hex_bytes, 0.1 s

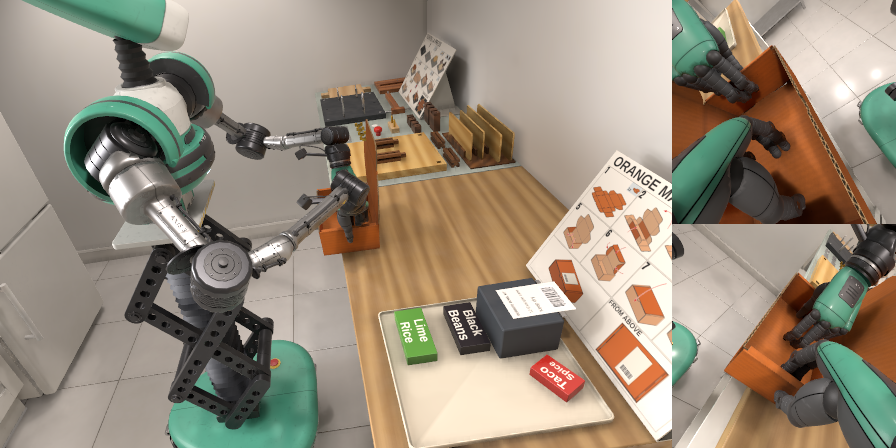R -38 622 897, 3 100 -2, -7 2 100, 3, tips 16 47 121, 23 65 124, 6 65 123, -10 44 57, -22 42 51. L -56 646 1054, -2 99 15, -16 -16 97, 53, tips 15 -13 124, 24 -83 125, 6 -81 125, -10 -40 66, -22 -39 59. Base. Camera 1549, -6 54 84, 99 12 0

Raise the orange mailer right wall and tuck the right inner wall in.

7FD7F88107E17FF7FFFFF7E675385A80784781380C83A81A80080080080080080080080080080080080066280080080080180D806800800800800800800800800800800800800
